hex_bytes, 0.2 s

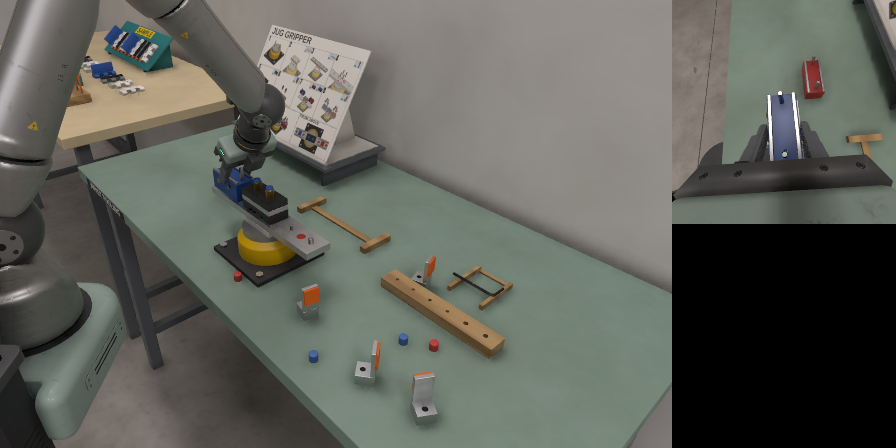R -211 486 973, -37 82 44, 76 0 65, 46. Base. Camera 1433, 0 53 85, 100 0 0

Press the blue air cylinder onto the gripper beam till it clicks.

7F880A81B800800800AD6800800800
